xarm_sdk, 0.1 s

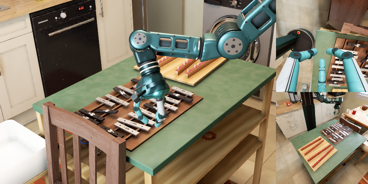R 263 425 147, 0 0 -100, 100 0 0, 30, tips 0 -23 152, 20 12 152, -20 12 152. Base. Camera -631 886 802, 79 -37 -48, -44 -90 -5
arm.set_servo_cartesian([262.6, 425.0, 147.2, 180.0, 0.0, 90.0])
arm.set_gripper_position(170)
arm.move_thumb(0.0, -23.2, 152.3)
arm.move_index(19.9, 11.5, 152.4)
arm.move_middle(-19.9, 11.5, 152.4)
base.move(0.0, 0.0, 0.0)

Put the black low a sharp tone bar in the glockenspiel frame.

arm.set_servo_cartesian([263.3, 424.9, 147.0, 180.0, 0.0, 90.0])
arm.set_gripper_position(175)
arm.move_thumb(0.0, -23.5, 152.1)
arm.move_index(20.4, 11.8, 153.1)
arm.move_middle(-20.4, 11.8, 153.1)
base.move(5.1, 0.0, -0.1)
